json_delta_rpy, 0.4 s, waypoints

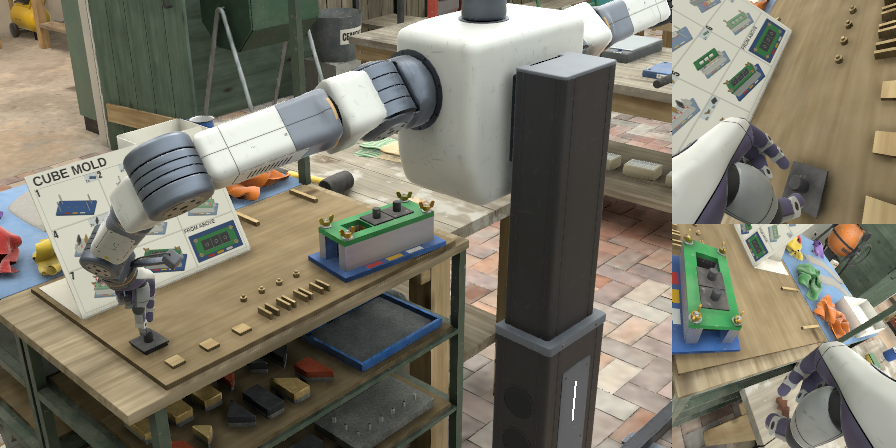R 389 -383 203, 0 0 -100, 74 67 0, 11, tips 15 29 125, 15 66 126, 7 44 74, -10 40 66, -21 39 60. L 434 469 65, 0 0 -100, -73 69 0, 17, tips 15 -24 124, 15 -70 126, 7 -43 74, -10 -40 66, -21 -39 59. Base. Camera -837 1092 861, 69 -59 -41, -67 -75 -4

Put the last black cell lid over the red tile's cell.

{"right": {"position": {"x": 0.3, "y": 0.0, "z": -0.1}, "thumb": {"thumb_x": -0.4, "thumb_y": -0.6, "thumb_z": 0.0}, "index": {"index_x": -0.1, "index_y": -0.2, "index_z": 0.0}, "middle": {"middle_x": -0.1, "middle_y": 0.0, "middle_z": -0.6}, "ring": {"ring_x": 0.0, "ring_y": 0.1, "ring_z": 0.0}, "little": {"little_x": 0.3, "little_y": -0.1, "little_z": 0.0}}, "left": {"position": {"x": 0.5, "y": -1.3, "z": -23.5}, "rotation": {"roll": 0.2, "pitch": 0.4, "yaw": 0.5}, "thumb": {"thumb_x": 0.0, "thumb_y": 0.7, "thumb_z": 0.0}, "index": {"index_x": -0.5, "index_y": -0.6, "index_z": -0.1}, "middle": {"middle_x": 0.0, "middle_y": -0.1, "middle_z": 0.2}, "ring": {"ring_x": 0.0, "ring_y": 0.0, "ring_z": 0.2}, "little": {"little_x": 0.2, "little_y": 0.0, "little_z": 0.0}}}
